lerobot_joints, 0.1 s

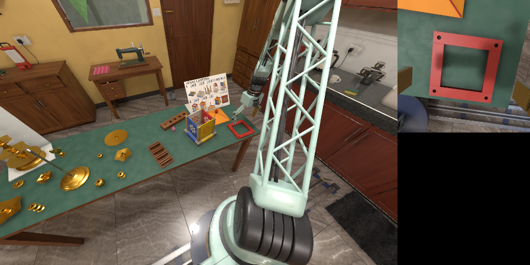R joints 40 46 108 1 27 139, 600 -469 867, -1 2 -100, 0 -100 -2, 176. Torso joints 158. Camera 51 177 1585, 60 -28 -75, -42 -91 0
{"j1.pos": 39.8, "j2.pos": 45.7, "j3.pos": 108.0, "j4.pos": 1.5, "j5.pos": 27.5, "j6.pos": 139.1, "grip.pos": 100, "t1.pos": 157.5}

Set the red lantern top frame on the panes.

{"j1.pos": 39.5, "j2.pos": 48.7, "j3.pos": 108.9, "j4.pos": 0.4, "j5.pos": 22.7, "j6.pos": 140.2, "grip.pos": 100, "t1.pos": 157.6}
